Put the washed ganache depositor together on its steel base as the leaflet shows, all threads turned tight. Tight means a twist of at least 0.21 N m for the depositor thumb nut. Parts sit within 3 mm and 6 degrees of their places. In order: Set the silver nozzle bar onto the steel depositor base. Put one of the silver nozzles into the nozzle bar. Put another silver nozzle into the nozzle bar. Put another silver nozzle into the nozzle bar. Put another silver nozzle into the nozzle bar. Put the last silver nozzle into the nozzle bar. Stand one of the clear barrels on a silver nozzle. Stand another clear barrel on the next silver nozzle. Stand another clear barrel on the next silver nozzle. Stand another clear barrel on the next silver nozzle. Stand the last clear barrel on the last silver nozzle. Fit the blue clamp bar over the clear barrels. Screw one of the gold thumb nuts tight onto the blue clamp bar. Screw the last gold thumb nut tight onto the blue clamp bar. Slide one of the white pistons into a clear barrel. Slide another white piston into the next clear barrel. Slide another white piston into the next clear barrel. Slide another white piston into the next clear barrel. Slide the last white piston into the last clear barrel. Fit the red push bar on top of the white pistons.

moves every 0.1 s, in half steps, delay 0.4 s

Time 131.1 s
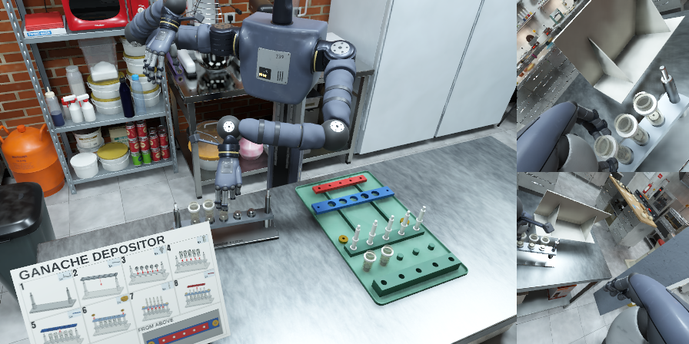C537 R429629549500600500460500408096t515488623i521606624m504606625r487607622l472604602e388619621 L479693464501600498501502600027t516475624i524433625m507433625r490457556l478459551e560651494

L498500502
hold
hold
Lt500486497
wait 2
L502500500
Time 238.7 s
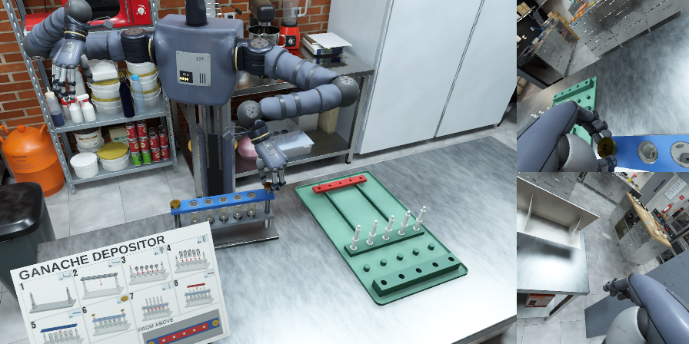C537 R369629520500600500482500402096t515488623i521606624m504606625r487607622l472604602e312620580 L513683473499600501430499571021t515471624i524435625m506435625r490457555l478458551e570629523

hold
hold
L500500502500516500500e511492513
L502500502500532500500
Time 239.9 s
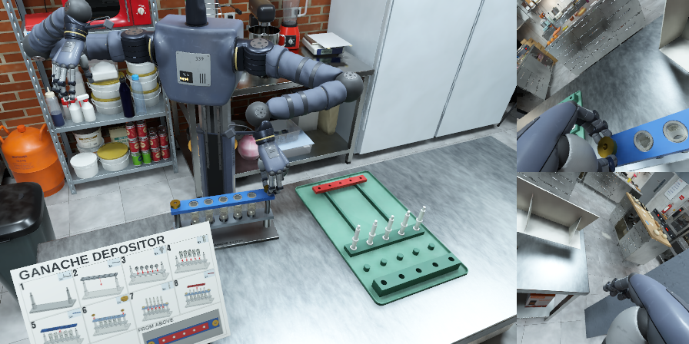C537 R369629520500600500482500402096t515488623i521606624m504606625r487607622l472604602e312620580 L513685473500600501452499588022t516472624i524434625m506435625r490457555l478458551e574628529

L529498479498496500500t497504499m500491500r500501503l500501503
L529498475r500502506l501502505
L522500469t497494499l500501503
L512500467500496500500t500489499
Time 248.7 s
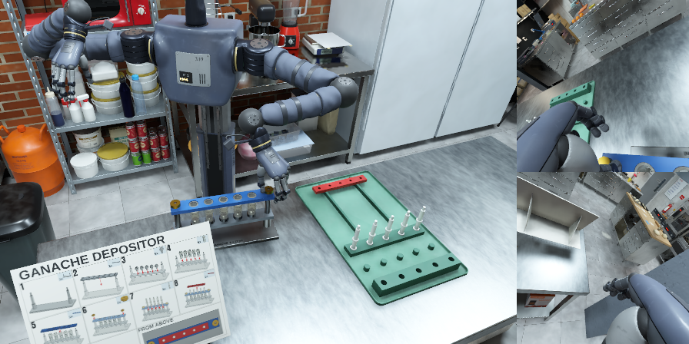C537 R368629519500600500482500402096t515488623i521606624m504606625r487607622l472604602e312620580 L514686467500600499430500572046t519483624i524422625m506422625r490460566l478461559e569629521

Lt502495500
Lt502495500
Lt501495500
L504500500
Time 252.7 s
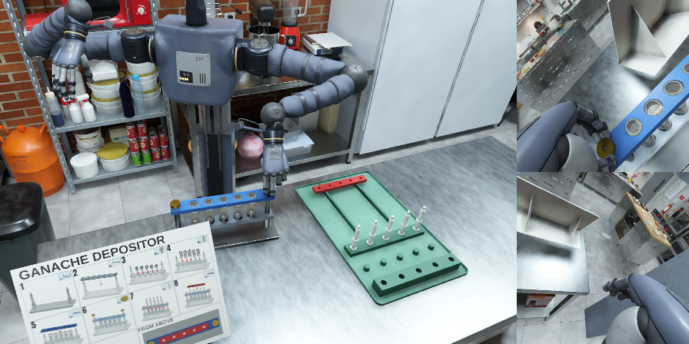C537 R369629520500600500482500402096t515488623i521606624m504606625r487607622l472604602e312620580 L512687473500600500497500600020t516471624i523437625m506435624r490457556l478459551e580626540

L500500498498518502500
L500498498500506500500
hold
hold
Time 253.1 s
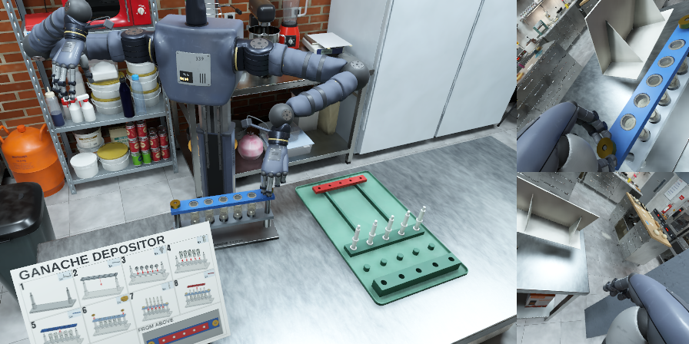C537 R369629520500600500482500402096t515488623i521606624m504606625r487607622l472604602e312620580 L512687473500600500521500598020t516471624i523437625m506436624r490457556l478459551e582625544

L500500498500512500500
L500500498500524500500
L500500498500528500500
L500500498500528500500t498475491i499513496m500509497
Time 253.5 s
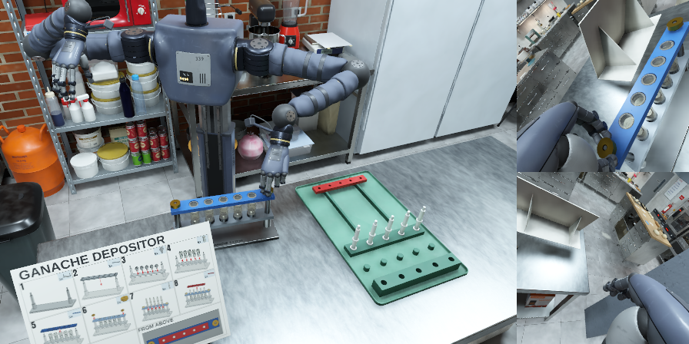C537 R369629520500600500482500402096t515488623i521606624m504606625r487607622l472604602e312620580 L513687473500600500526500596020t517471624i523436625m506436624r490457556l478459551e583625546

L500500498500518500500
hold
hold
L498500500500516500500
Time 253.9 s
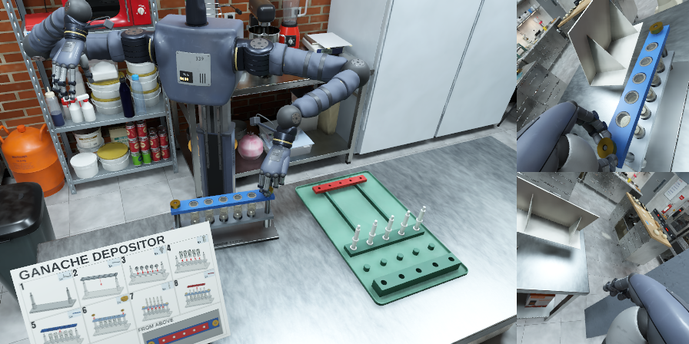C537 R369629520500600500482500402096t515488623i521606624m504606625r487607622l472604602e312620580 L513687473500600500542500591020t518471624i523436625m506436624r490457556l478459551e583625547

L498500500500530500500
L500500498500534500500
L500500500500534500500
L498500500500534502500t495475491
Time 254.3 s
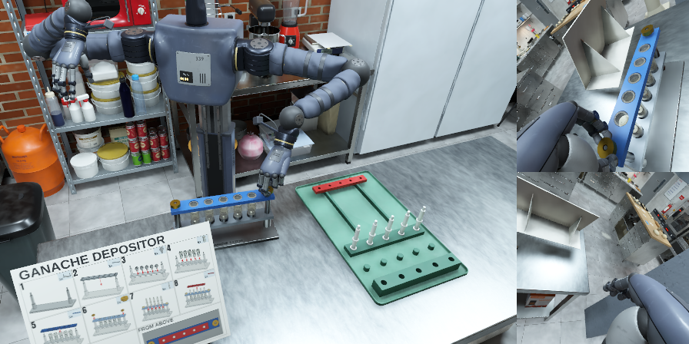C537 R369629520500600500482500402096t515488623i521606624m504606625r487607622l472604602e312620580 L513687473500600500548500588020t518472624i524437625m506436624r490457556l478459551e583625547

L498500498500532502500
L498500500500520500500
hold
hold
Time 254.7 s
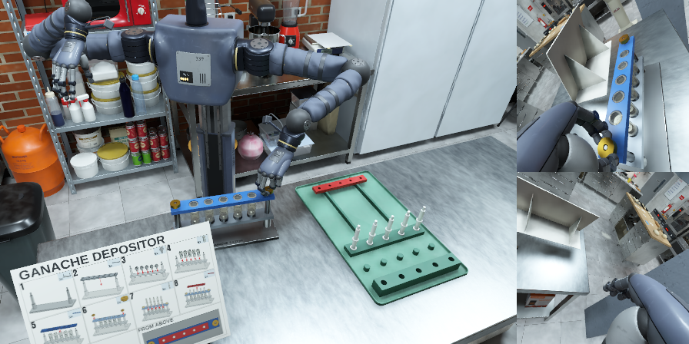C537 R369629520500600500482500402096t515488623i521606624m504606625r487607622l472604602e312620580 L513686473500600500568500573020t519471624i524436625m506436624r490457556l478459551e583624548

L498500500500514500500t492475491m500507497
L498500500500526500500
L498500500500532500500
L496500500500530500500
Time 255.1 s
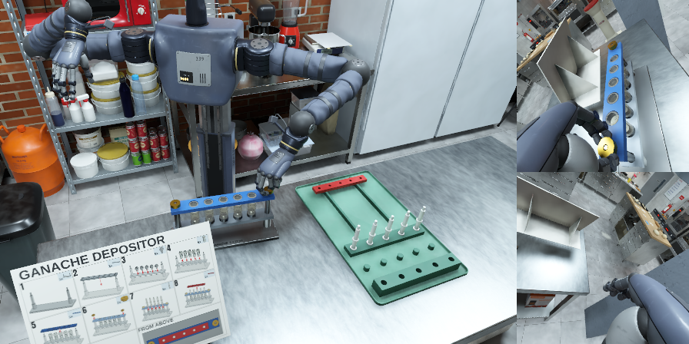C537 R369629520500600500482500402096t515488623i521606624m504606625r487607622l472604602e312620580 L513686473500600500576500565020t520472624i524436625m506437624r490457556l478459551e583625547

L496500502500518500500
hold
Lt499475491i498515495m500505498
hold
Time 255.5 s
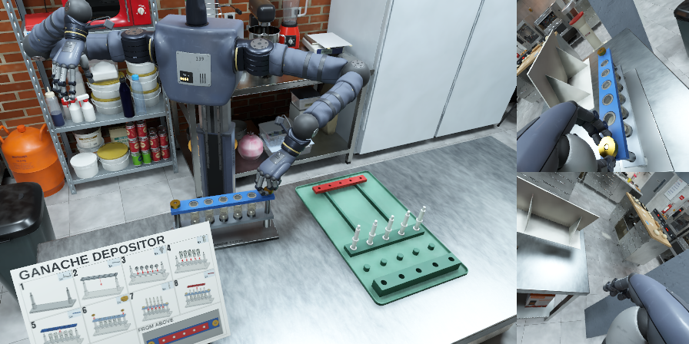C537 R369629520500600500482500402096t515488623i521606624m504606625r487607622l472604602e312620580 L513687473500600500586500551020t514471624i524435625m506438624r490457556l478459551e582625545

L496500504502504500500
L496500504502514500500e499494488
L496500504500526500500
L496500504500530500500
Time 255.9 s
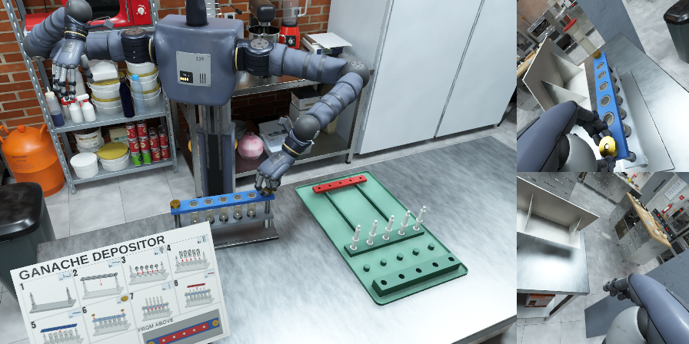C537 R369629520500600500482500402096t515488623i521606624m504606625r487607622l472604602e312620580 L513687472500600499588501547020t514471624i524435625m506438624r490457556l478459551e582625544

L496500504502528500500
L496500504500520500500
hold
hold
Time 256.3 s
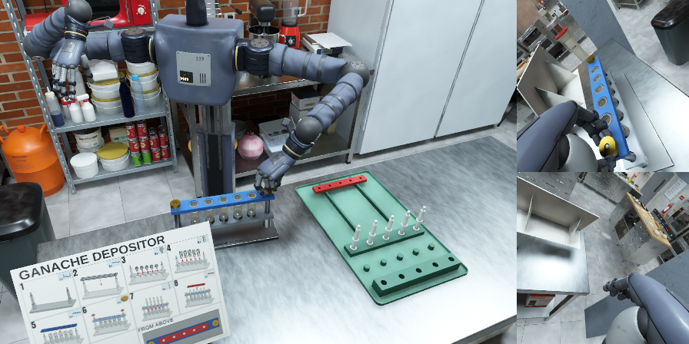C537 R369629519500600500482500402096t515488623i521606624m504606625r487607622l472604602e312620580 L513687472499600499593501537020t515471624i524434625m506438624r490457556l478459551e582625543

L494498504502502498500t497481494i498512497m501503499
Lt499494498i499504499m500501499
L496496506t500501500i500499500m500499500
L496496506t499502500i500498500m500497500
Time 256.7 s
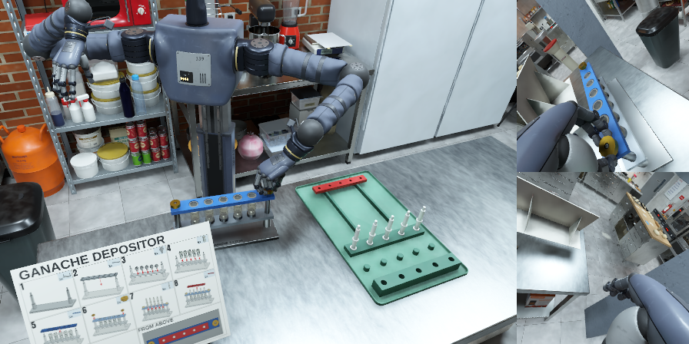C537 R369629519500600500482500402096t515488623i521606624m504606625r487607622l472604602e312620580 L513687472499600499596501527020t517471624i525435625m505438624r490457556l478459551e581625541

L496494504t499502500i500497500m500497500
L498488504t500499500i500499500m500500499
L504466502500498500500t500504500i500495500m500495500r500501501l500500501
L512446499500494500500t499502500i500497500m500496501r500502502
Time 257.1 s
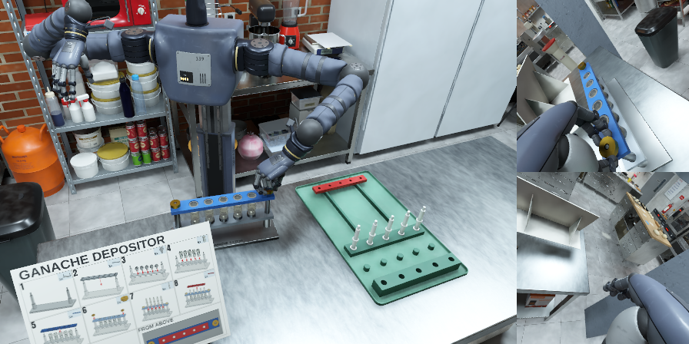C537 R369629519500600500482500402096t515488623i521606624m504606625r487607622l472604602e312620580 L513686472500600500596500526023t517474624i525434626m505437624r490457556l478459551e580625540

L534454500500482500500i499498500m501496501r500502503l500501503
L558474499500470500500t499497500i499504500m501501501r500502509l501502508
L572488500500464500500t499493499i499504499m501501500r500501507l501502507
L574498500500464500500t499497500i500503500m500502501r500500505
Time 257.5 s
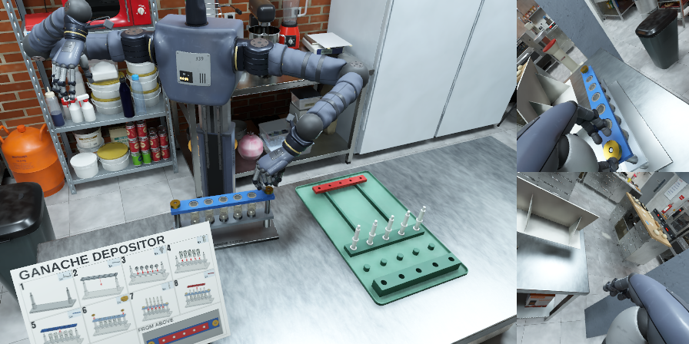C537 R369629520500600500482500402096t515488623i521606624m504606625r487607622l472604602e312620580 L513681473500600500596500527030t517476624i525430626m505433624r490457557l478459551e581624541

L574504500500462500500t500496500i500503500m500501500
L572506498500462500500t501491498i499506499m500505499r500500498l500500498
L570506497500464500500t500499500i500502500m500502500r500500501l501500500
L572506500500464498500t499503501i500498501m500499501r500500501l500500501
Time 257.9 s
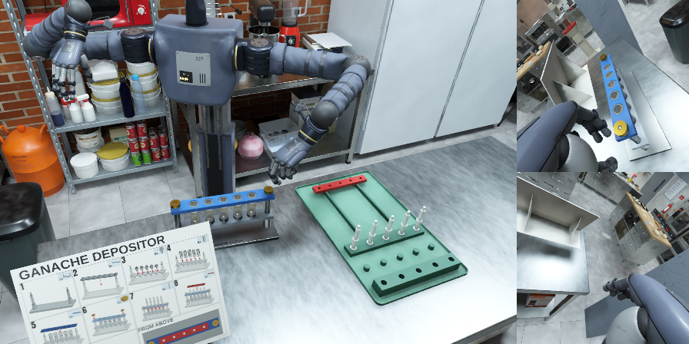C537 R369629520500600500482500402096t515488623i521606624m504606625r487607622l472604602e312620580 L526675473500600500588500548026t515473624i524433625m506432625r490460565l479461559e584623550

L574506500500462500500i500497501e506498538
L572506498500462500500i500498500e506502534
L572506498500462500500
L572504498500462498500t500501500
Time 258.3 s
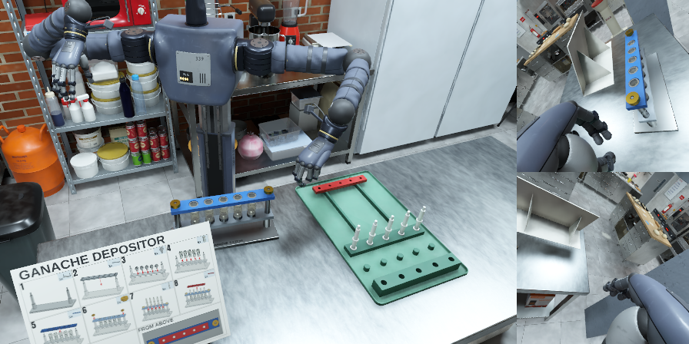C537 R369629520500600500482500402096t515488623i521606624m504606625r487607622l472604602e312620580 L542677472500600500571500571018t516469623i524436625m506435625r490460565l479461559e586621561

L572506500500464498500
L570506499500464500500
L570506499500462500500
L572506498500462498500
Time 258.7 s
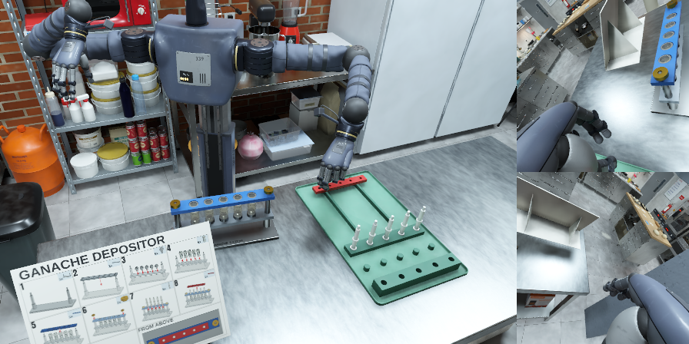C537 R369629520500600500482500402096t515488623i521606624m504606625r487607622l472604602e312620580 L558678472499600500547500588024t515473625i524433626m506433626r490460566l478461560e587621568

L572504498500464498500
L572506500500464500500
L572506500500462500500
L572506498500462498500e500502500
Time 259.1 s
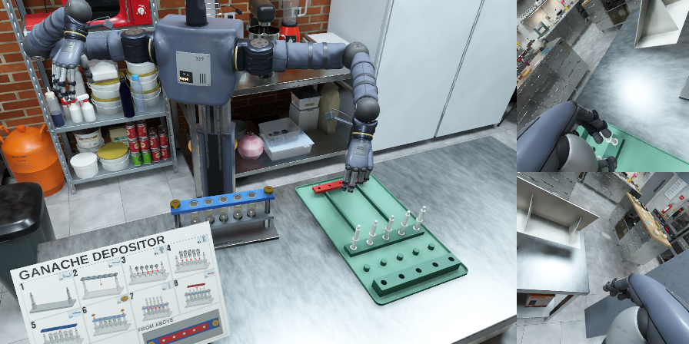C537 R369629520500600500482500402096t515488623i521606624m504606625r487607622l472604602e312620580 L574680472500600500520500598025t515473624i524433625m506433626r490460566l478461560e587619573

L572506498500462498500e500504496
L570506497500464500500e500504494
L570506497500464500500
L572506500500462498500
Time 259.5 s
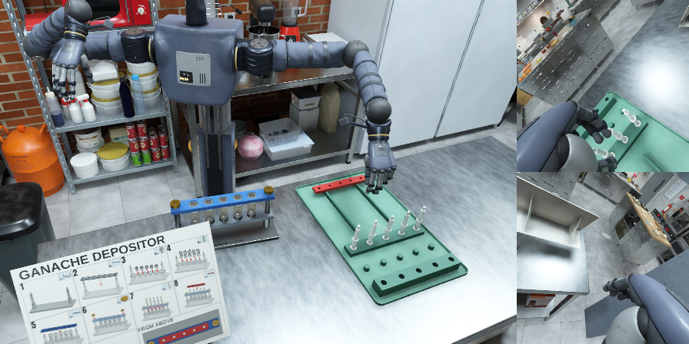C537 R369629520500600500482500402096t515488623i521606624m504606625r487607622l472604602e312620580 L590681471499600500492500600025t515473624i524433625m506433626r490460566l478461560e587618574

L572504500500462498500
L572504500500464498500
L572506498500464498500
L572506498500462500500
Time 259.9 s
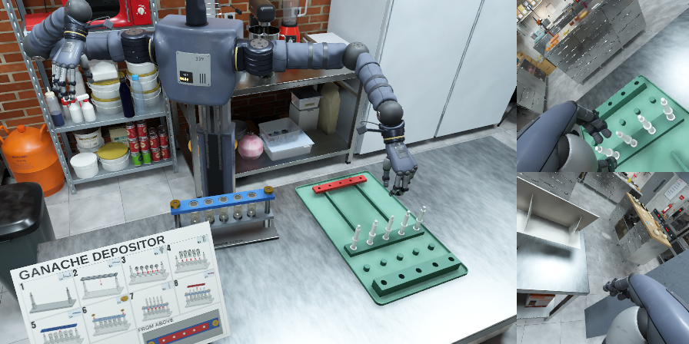C537 R369629520500600500482500402096t515488623i521606624m504606625r487607622l472604602e312620580 L606682471499600500464500593025t515473624i524433625m506433626r490460566l478461560e587619572

L570508497500462500500
L566512499500464498500
L548528500500476498500
L524544499500488498500
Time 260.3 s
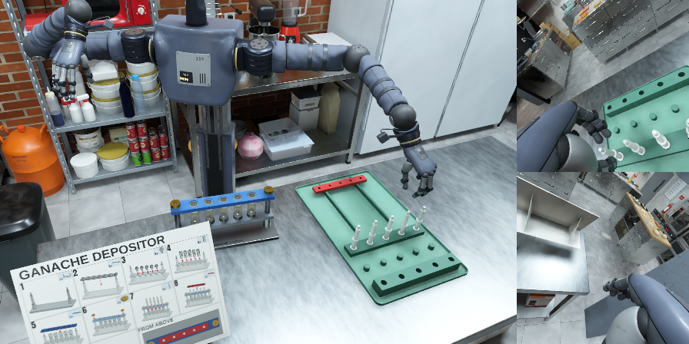C537 R369629520500600500482500402096t515488623i521606624m504606625r487607622l472604602e312620580 L622683471499600500439500579025t515473624i524433625m506433626r490460566l478461560e587620567

L508532500
L502510500
hold
hold
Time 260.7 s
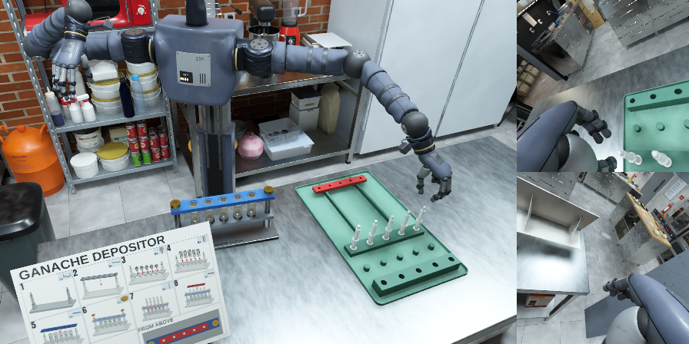C537 R369629520500600500482500402096t515488623i521606624m504606625r487607622l472604602e312620580 L634688470499600500423499564025t515473624i524433625m506433626r490460566l478461560e586622560

L496522502
L496546502
L498554502
L500550502t500499500i500501500m500501500
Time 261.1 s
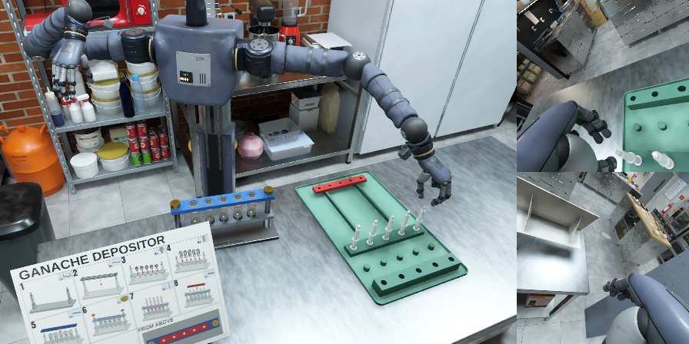C537 R369629520500600500482500402096t515488623i521606624m504606625r487607622l472604602e312620580 L635691470500600500422500563025t515473624i524433625m506433626r490460566l478461560e586622558

L500536500t501494499i500503499m500503499r500500499l501500499
L500520500t500499500i500501500m500501500r500501500l501500500
L500508500t500499500i500501500m500501500r500500501
Lt500501500r500500501
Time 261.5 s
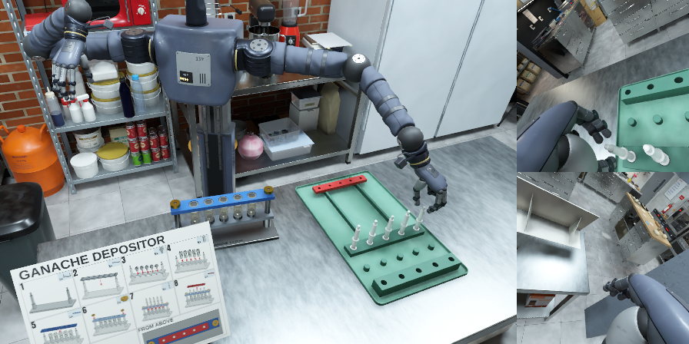C537 R369629520500600500482500402096t515488623i521606624m504606625r487607622l472604602e312620580 L635700471500600500423500563025t515473624i524433625m506433626r490460566l478461560e585623556

hold
Lt500497500i500504500m500505500
Lt500496500
Lt500496500i500505500m500506500
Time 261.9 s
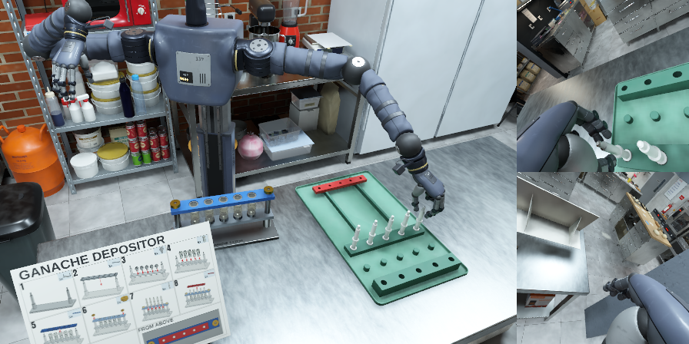C537 R369629520500600500482500402096t515488623i521606624m504606625r487607622l472604602e312620580 L635704471500600500423500563020t515471624i524435625m506435625r490460566l479461560e585625554

Lt500496500i500505500m500506500
Lt500496500i500505500m500506500
Li500505500m500506499
Lt500501500m500501499
Lt500495498i499502499m500502498r500500499l500500499
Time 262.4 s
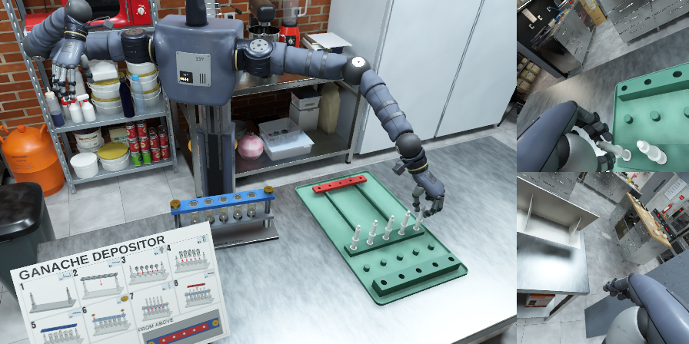C537 R369629520500600500482500402096t515488623i521606624m504606625r487607622l472604602e312620580 L635704471500600500423500563011t515467624i524440625m506441626r490460566l479461560e585625554

Lt501488496i499503498m500504498r500500497l500500498
Lt501486496i499504498m500505498l500500497
Lt501490497m500504498r500500497
Lt500492497r500500497l501499497
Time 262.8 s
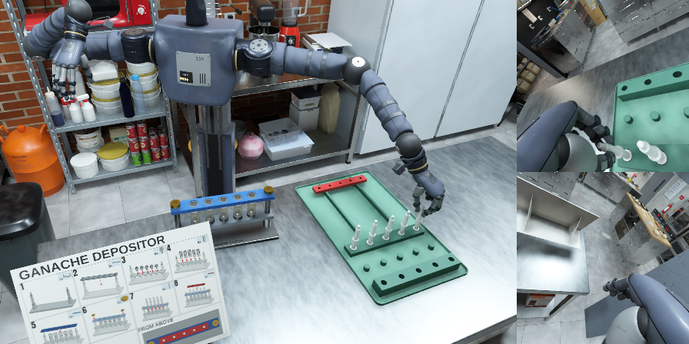C537 R369629520500600500482500402096t515488623i521606624m504606625r487607622l472604602e312620580 L635704471500600500423500563007t515467625i524444626m506445625r490460566l479461560e585625554

L498500500r500500497
Lt501491497r500500497l501499498
Lr500500497l500500498
L500494500t501490497l500500498
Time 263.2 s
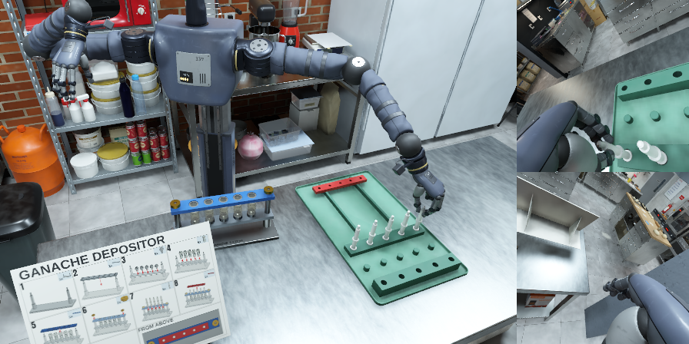C537 R369629520500600500482500402096t515488623i521606624m504606625r487607622l472604602e312620580 L635704471500600500423500563005t516464624i524443625m506445625r490460563l479461557e585625554

L500468500i499505498m499505498r500499497l500500498
L500438502l500499498
L500412502t501489497i499506498
L496396500i498506498r500499499l500499499
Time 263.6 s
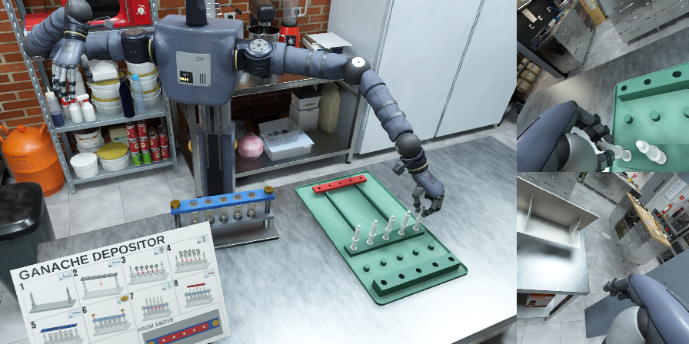C537 R369629520500600500482500402096t515488623i521606624m504606625r487607622l472604602e312620580 L634704471500600500423500563005t516464624i524444625m506445625r490460559l479460554e585625554

L484392499i498507498
L466400498500502500500t501488496i498508497r499498499
L438424495500506500500e505498530
L412448494500510500500i498509497m500505499e505502526
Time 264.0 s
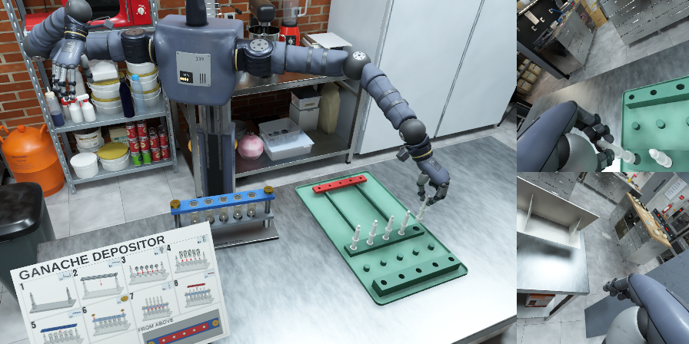C537 R369629520500600500482500402096t515488623i521606624m504606625r487607622l472604602e312620580 L634689471500600500422500563003t516463624i524443625m505447624r490459557l479459552e586622558

L396468493500512500500e501498522
L390482495500512500500e501498516
L390488495500512500500
L390488493500512500500
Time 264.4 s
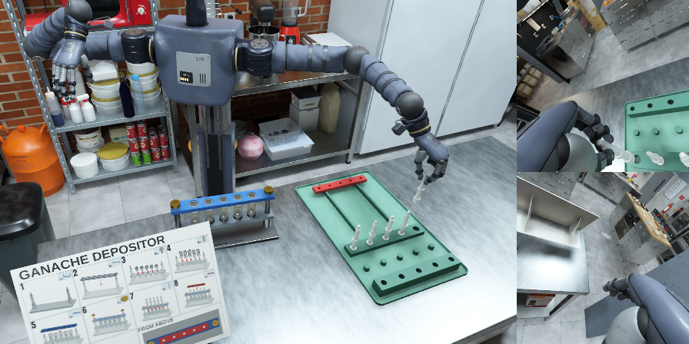C537 R369629520500600500482500402096t515488623i521606624m504606625r487607622l472604602e313620580 L624670470501600499424501565003t516463624i524443625m505447625r490457556l478459551e587620565

L388490491500512502500
L388490491500512502500
L388488493500512500500
L388486495500512500500
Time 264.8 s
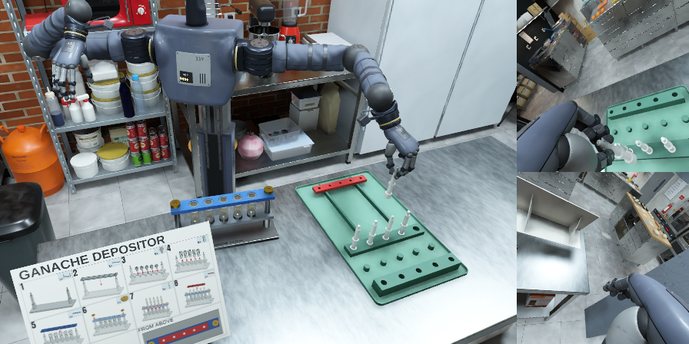C537 R369629520500600500482500402096t515488623i521606624m504606625r487607622l472604602e312620580 L601665469502600499431502572003t516463624i524443626m505447625r490457556l478459551e587620568

L390488495500512500500
L390488493500512500500
L390488493500512500500
L390488493500512500500
